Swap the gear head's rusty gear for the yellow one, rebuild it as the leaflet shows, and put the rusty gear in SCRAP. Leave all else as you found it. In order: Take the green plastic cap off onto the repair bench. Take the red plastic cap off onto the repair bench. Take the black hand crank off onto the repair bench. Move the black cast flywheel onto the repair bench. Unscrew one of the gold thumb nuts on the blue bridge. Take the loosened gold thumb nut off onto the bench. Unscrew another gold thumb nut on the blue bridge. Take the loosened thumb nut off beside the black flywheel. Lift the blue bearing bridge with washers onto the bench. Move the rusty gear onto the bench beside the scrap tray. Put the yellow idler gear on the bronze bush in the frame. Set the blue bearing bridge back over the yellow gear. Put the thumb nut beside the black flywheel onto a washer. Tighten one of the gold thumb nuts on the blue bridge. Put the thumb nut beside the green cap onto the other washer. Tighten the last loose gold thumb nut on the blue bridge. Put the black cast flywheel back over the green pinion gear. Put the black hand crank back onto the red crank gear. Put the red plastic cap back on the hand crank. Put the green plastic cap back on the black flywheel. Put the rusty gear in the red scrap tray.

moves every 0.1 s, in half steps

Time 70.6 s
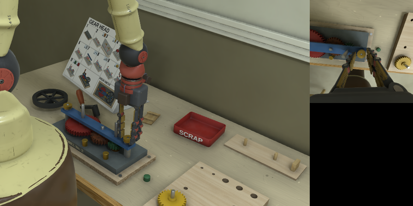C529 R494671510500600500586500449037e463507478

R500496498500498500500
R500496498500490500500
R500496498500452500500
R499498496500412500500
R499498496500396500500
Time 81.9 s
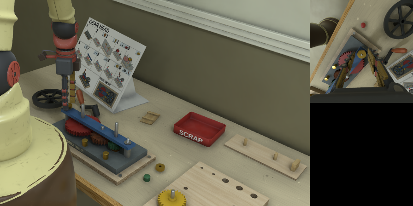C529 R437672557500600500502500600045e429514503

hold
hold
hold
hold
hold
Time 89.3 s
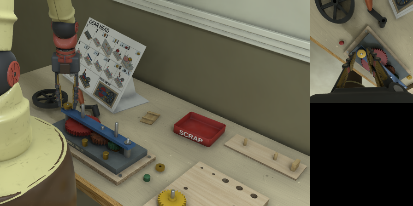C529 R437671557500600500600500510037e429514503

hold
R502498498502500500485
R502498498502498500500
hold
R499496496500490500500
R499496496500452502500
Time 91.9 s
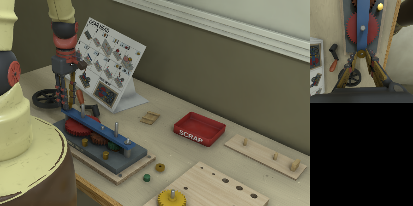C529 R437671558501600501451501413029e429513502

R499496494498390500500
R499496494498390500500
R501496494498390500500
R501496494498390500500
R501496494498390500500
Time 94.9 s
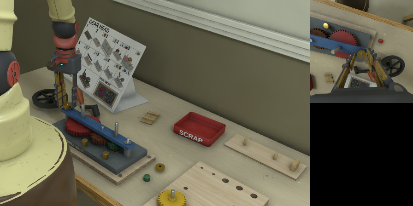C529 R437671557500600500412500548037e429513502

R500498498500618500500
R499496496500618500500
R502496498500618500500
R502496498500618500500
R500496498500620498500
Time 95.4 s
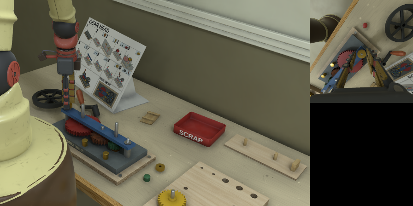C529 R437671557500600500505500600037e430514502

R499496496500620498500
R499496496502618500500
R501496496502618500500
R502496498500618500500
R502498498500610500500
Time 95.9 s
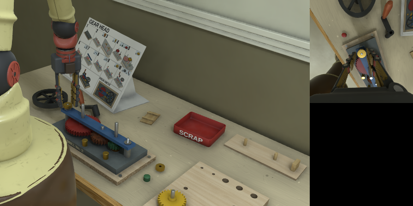C529 R437671557500600500592500539037e429513502

R500498498500570500500
hold
hold
hold
R502496498500498500484
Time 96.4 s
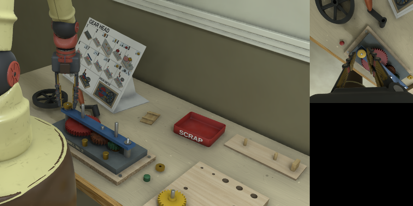C529 R437671557500600500600500509037e429513502

hold
R502496498500498500500
R501496496502490500500
R499496496502452500500
R499496496500412500500
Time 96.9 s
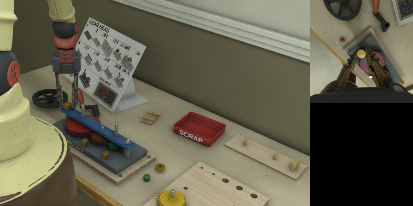C529 R437671557500600500594500534030e429513502

R499498496500394500500
R501496496500390500500
R501496496500390500500
R501496496500390500500
R501496496498390500500
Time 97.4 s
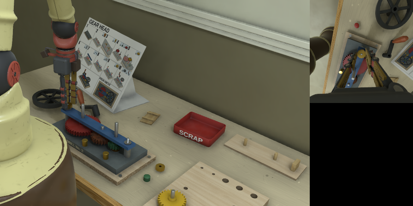C529 R437671557501600500519499598029e429513502

R499496496498390500500
R499496496498390500500
R499496496498390502500
R499496496498390502500
R499496496500390500500
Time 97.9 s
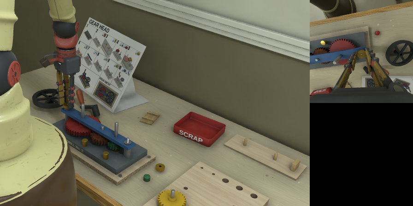C529 R437671557500600500432500573029e429513502

R499496496500390500500
R499496496500390500500
R499496496498390500500
R499496496498390500500
R499496494500390502500
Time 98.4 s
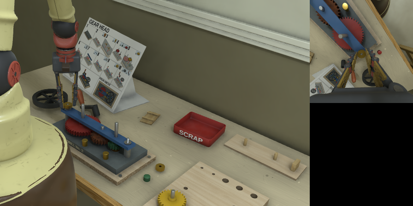C529 R437671558501600500405501468029e429513502

R499496494500390502500
R499496494498390500500
R499496494498390500500
R499496494498390500500
R499496494500390500500
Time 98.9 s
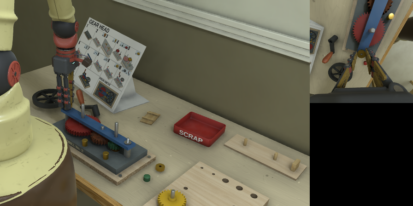C529 R437671558501600501479501402029e429513502

R499496494498390500500
R499496494498390500500
R499496494498390502500
R501496494498390500500
R501496494500390500500
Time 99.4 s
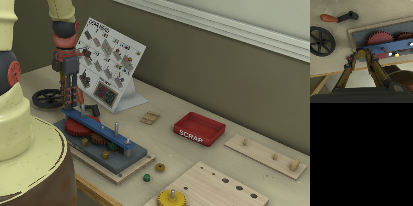C529 R437671558500600500574500433029e429513502

R501496494500398500500
R501496494498436500500
hold
hold
R501496494500500500500
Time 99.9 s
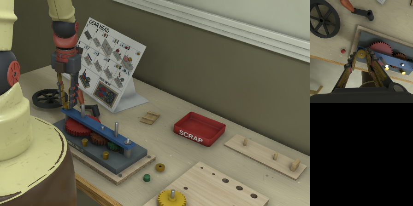C529 R437671558500600500594500466029e429513502

hold
hold
R502496498500500500500
hold
hold
hold
R502496498500500500500
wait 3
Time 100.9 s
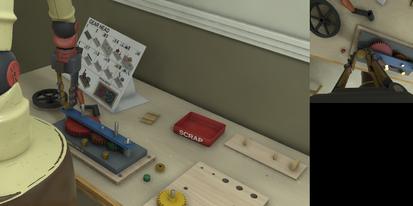C529 R437671558500600500594500467029e429513502

R502496498500500500515
R501496496500502500508
R501496494500512500500
R501496494500554500500
R499496496500596500500
R500498498500614500500
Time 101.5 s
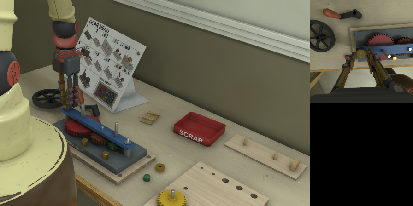C529 R437671557500600500567500426037e429513502

R500498498500618500500
R502498498500620500500
R502496498500620500500
R502496498500618500500
R500496498500618498500
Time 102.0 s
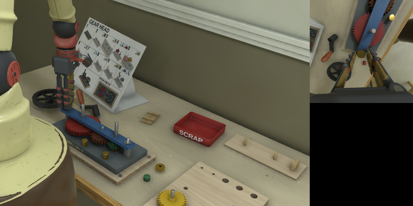C529 R437671557500600500462500407037e429513502

R499496496500618498500
R499496496500618500500
R502496498500620500500
R502496498500620500500
R502498498500618500500
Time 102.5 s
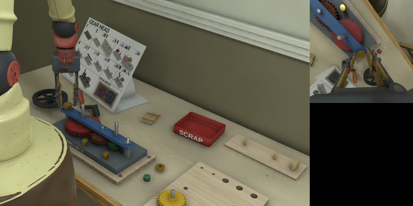C529 R437671557500600500400500494037e429513502

R501498496500618500500
R501496496500618500500
R499496496500618500500
R500496498500620500500
R500496498500620498500
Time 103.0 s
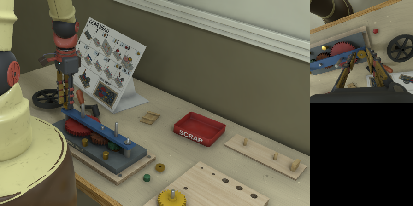C529 R437671557500600500452500588037e429513502

R502496498500618498500
R501498496502618500500
R501498496502618500500
R499496496500618500500
R500496498500618500500
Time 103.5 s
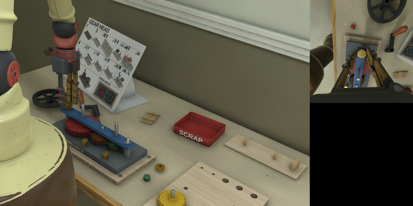C529 R437671557500600500549500587037e429513502

R500496498500620500500
R502496498500620500500
R502496498500610498500
R502496498500568498500
R499496496502524500500
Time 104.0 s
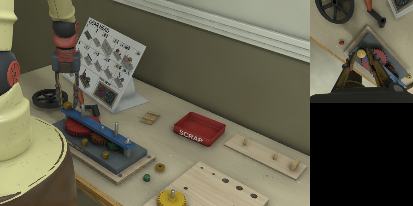C529 R437671557500600500600500508037e429513502

hold
hold
R502498498500498500484
hold
R500496498500496500500
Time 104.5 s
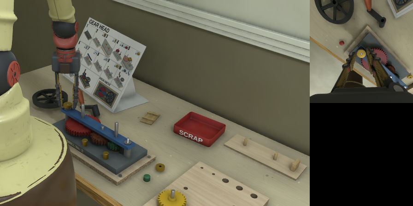C529 R437671557500600500600500508035e429513502

R500496498500488500500
R502496498500452500500
R499496496500412500500
R499496496500394502500
R499496496500390502500
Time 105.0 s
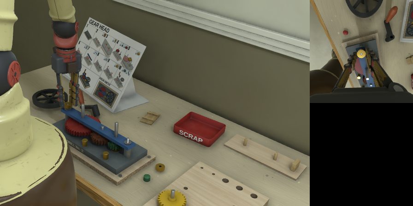C529 R437671557500600500573500568030e429513502

R499496496500390500500
R499496496500390500500
R499496496500390502500
R499496496498390502500
R499496494498390500500
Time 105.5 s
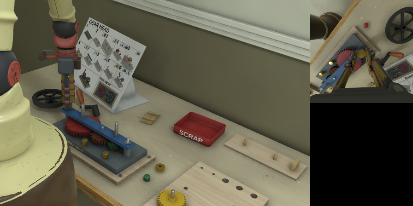C529 R437671558500600500478500598029e429513502

R499496494500390500500
R499496494500390500500
R499496494498390500500
R499496494498390500500
R499496494498390500500
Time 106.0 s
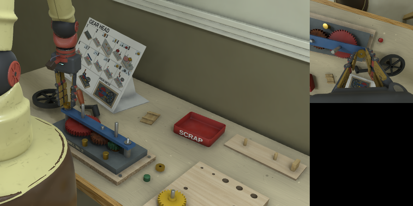C529 R437671558501600501405500530029e429513502

R499496494498390500500
R499496494498390500500
R501496494498390500500
R501496494498390500500
R501496494498390500500
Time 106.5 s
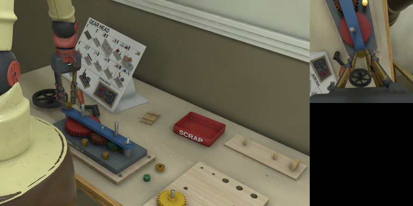C529 R437671558500600501426501433029e429513502

R501496494498390500500
R501496494498390500500
R501496494498390500500
R501496494498390500500
R501496496500390500500
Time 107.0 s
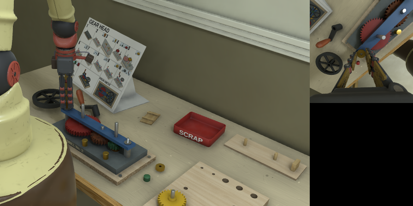C529 R437670557500600500521500402029e429513502

R501496496500390500500
R501496496498390500500
R501496496498390500500
R501496496500398500500
R501496496500436500500
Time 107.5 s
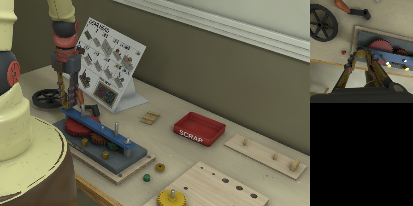C529 R437670557500600500593500462029e429513502

R501496496500476500500
hold
hold
R501496496500502500515
R499496496500512500508
R499496496500552500500
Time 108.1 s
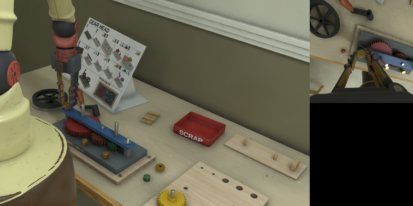C529 R437670557500600500593500463029e429513502

R501496496500596500500
R501496496500616500500
R502496500500618500500
R500496500500618500500
R500498498500620498500
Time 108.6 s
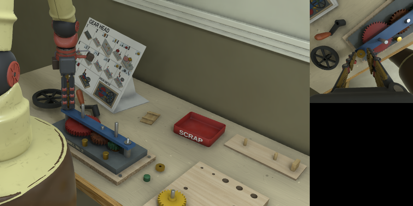C529 R437670557500600500517500402037e429513502

R500498498500620498500
R502496498500618500500
R502496498500618500500
R501496496500618500500
R499496496500618500500
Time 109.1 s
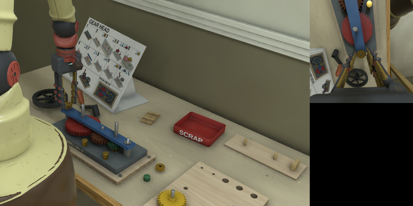C529 R437670557500600500419500442037e429513502

R500496498500620500500
R502496498500620498500
R502496498500618498500
R499498496500618500500
R501498496500618500500
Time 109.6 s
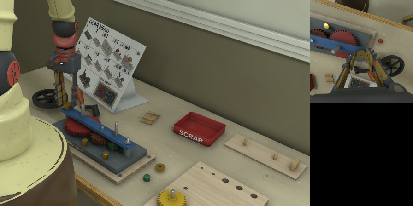C529 R437670557500600500413500548038e429513502

R501496496500618500500
R502496498502618500500
R500496498502620500500
R500496498500620500500
R500496498500618500500
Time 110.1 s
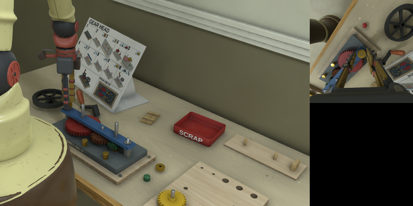C529 R437670557500600500506500600037e429513502

R502498498500618500500
R501496496500618500500
R501496496500618500500
R499496496500618498500
R500498498500610498500
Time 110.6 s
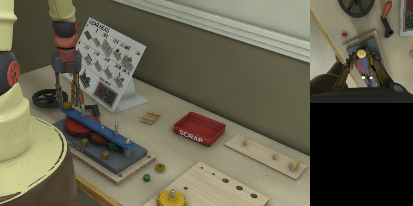C529 R437670557500600500593500538038e429513502

R500496498500570500500
hold
hold
hold
R502498498502498500484
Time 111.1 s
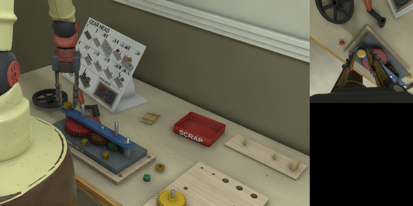C529 R437670557500600500600500508038e429513502

hold
R500496498500498500500
R500496498500490500500
R501496496500452500500
R499496496500412500500
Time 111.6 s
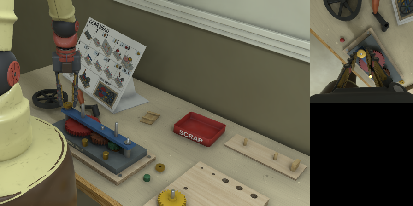C529 R437670557500600500594500533030e429513502

R499496496500394500500
R499496496500392500500
R499496496500392502500
R499496496500392502500
R499496496500390500500
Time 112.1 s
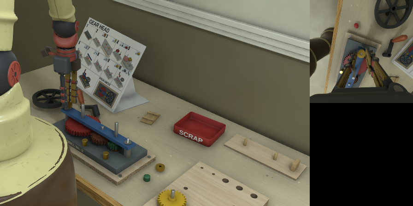C529 R437670558500600501531499595030e429513502

R499496496500390500500
R499496494498392500500
R499496494498392500500
R499496494498390502500
R499496494498392502500
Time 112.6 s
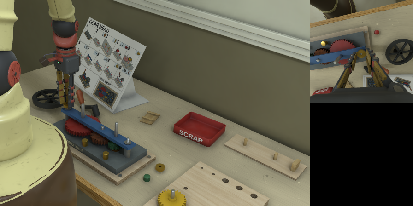C529 R437670558500600500427500568030e429513502

R499496494498392500500
R499496494500390500500
R499496494500390502500
R501496494498392500500
R501496494498392500500
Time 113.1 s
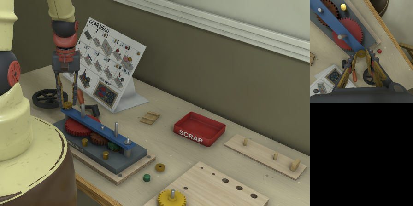C529 R437670558501600500404501472030e429513501

R501496494498392500500
R501496494500392500500
R501496494498390500500
R501496496498390500500
R501496494498392500500
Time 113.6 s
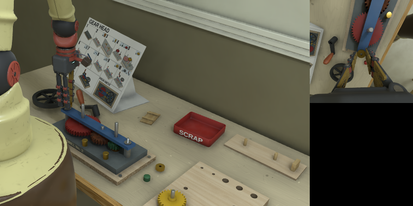C529 R437670557500600500475500403029e429513502

R499496496500392500500
R499496496500392500500
R501496496500392500500
R501496496500392502500
R501496496500392502500
